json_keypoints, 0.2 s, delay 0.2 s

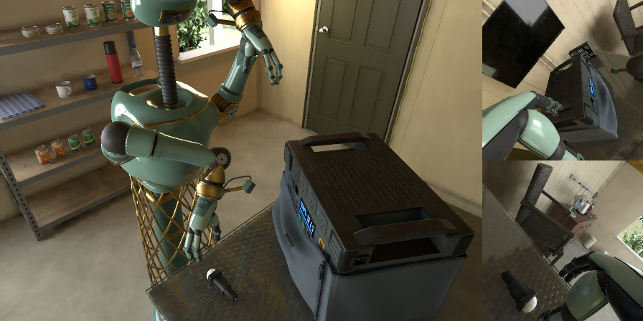R 436 -184 106, 14 1 -99, 20 -98 2, 58, tips 13 4 105, 18 74 106, 3 74 105. L 311 104 398, 0 0 -100, -100 0 0, 81, tips 13 10 103, 18 -89 104, 3 -89 105. Camera 865 -484 699, -60 57 -57, 69 72 0
{"right": {"points": [419.6, -185.2, 225.1, 428.7, -146.0, 105.5, 444.0, -222.1, 107.0], "thumb": [12.6, 4.1, 104.8], "index": [17.7, 74.3, 105.5], "middle": [3.5, 74.4, 105.3]}, "left": {"points": [311.3, 104.0, 518.2, 261.0, 104.1, 398.2, 361.6, 104.2, 398.2], "thumb": [12.7, 10.3, 103.3], "index": [17.8, -89.0, 104.3], "middle": [3.5, -89.5, 105.3]}}

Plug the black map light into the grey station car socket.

{"right": {"points": [427.1, -183.4, 186.4, 446.4, -144.7, 67.8, 447.6, -222.7, 68.2], "thumb": [12.7, 3.5, 104.7], "index": [17.7, 74.6, 105.5], "middle": [3.5, 74.6, 105.3]}, "left": {"points": [311.4, 104.2, 518.1, 261.1, 104.3, 398.1, 361.7, 104.3, 398.1]}}
